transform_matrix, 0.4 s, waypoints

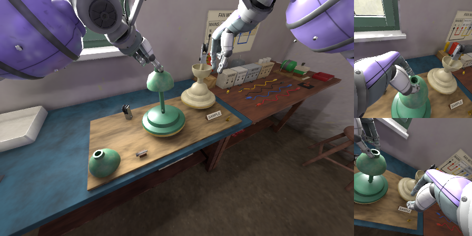R 536 -243 294, 0 0 -100, 100 0 0, 9, tips 15 30 124, 15 64 125, 6 44 74, -10 40 66. L 614 -67 285, 9 -57 -81, -98 -17 1, 14, tips 16 -26 124, 15 -65 125, 7 -45 63, -10 -43 56. Base. Camera 202 -22 421, 72 -19 -67, -26 -97 0
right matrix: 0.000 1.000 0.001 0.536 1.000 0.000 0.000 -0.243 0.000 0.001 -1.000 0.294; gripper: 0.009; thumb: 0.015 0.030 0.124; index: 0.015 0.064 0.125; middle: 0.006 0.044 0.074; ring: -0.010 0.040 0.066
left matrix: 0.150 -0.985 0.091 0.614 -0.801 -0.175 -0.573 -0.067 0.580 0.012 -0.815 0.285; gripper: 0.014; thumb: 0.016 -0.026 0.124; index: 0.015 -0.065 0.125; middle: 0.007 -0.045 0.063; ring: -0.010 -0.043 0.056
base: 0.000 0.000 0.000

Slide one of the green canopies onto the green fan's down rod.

right gripper: 0.010; thumb: 0.016 0.029 0.125; index: 0.015 0.065 0.126; middle: 0.006 0.043 0.074
left matrix: 0.151 -0.984 0.090 0.614 -0.801 -0.175 -0.572 -0.067 0.579 0.014 -0.815 0.214; gripper: 0.000; thumb: 0.017 -0.040 0.121; index: 0.017 -0.052 0.121; middle: 0.007 -0.045 0.062
